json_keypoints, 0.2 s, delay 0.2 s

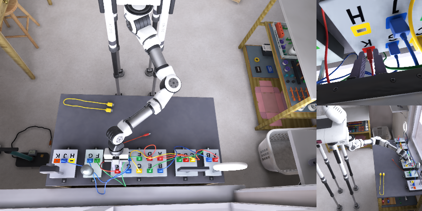R 912 -131 851, 53 -3 -85, 6 100 1, 19. Base. Camera 1049 -52 1980, -38 13 -92, 8 99 10
{"arm": {"points": [848.1, -127.9, 952.3, 910.6, -150.6, 850.5, 913.1, -112.0, 850.8]}, "base": [0.0, 0.0, 0.000]}

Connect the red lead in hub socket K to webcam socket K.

{"arm": {"points": [823.2, -121.7, 1003.7, 883.7, -143.7, 900.6, 886.6, -105.1, 901.3]}}
